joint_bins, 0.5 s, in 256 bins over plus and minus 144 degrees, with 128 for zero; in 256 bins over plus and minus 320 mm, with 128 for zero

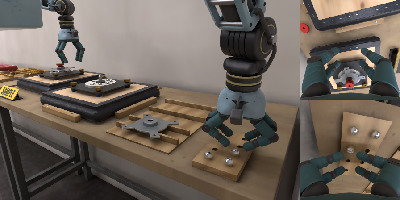R joints 59 110 -105 101 99 -37 -116, 245 -568 23, 14 3 -99, -18 98 0, 24, tips 18 -20 109, 19 20 109, -19 19 109, -19 -19 109. L joints 100 61 -112 121 -93 76 -133, 403 224 150, 0 0 -100, -98 21 0, 49, tips 18 33 131, 19 -33 131, -19 -33 131, -19 33 131. Torso joints 740. Base. Camera -182 -669 255, 76 58 -30, 60 -80 -3

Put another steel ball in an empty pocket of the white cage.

127 126 126 127 127 131 130 54 128 128 128 128 128 128 128 128 128 128 128 128 128 128 128 128 128 128 128 112 128 128 128 128 128 128 128 128 128 128 128 128 128 128 128 128
